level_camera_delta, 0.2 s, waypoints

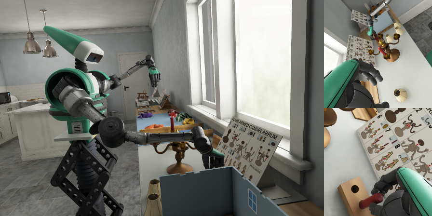R 181 441 862, 0 100 0, 69 1 73, 14, tips 15 33 124, 23 61 126, 6 61 124, -10 40 61, -21 40 55. L -68 73 1553, 0 100 0, -32 0 95, 41, tips 15 -19 124, 24 -75 126, 6 -75 125, -10 -40 66, -21 -39 60. Base. Camera 538, -1 16 99, 100 8 0

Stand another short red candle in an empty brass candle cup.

R500500500500500500486t501508498i499494498m500498499r500500498l500500498 L500500500500500500501t500500500i500500500m500500500r500500499l500500500 B500500500
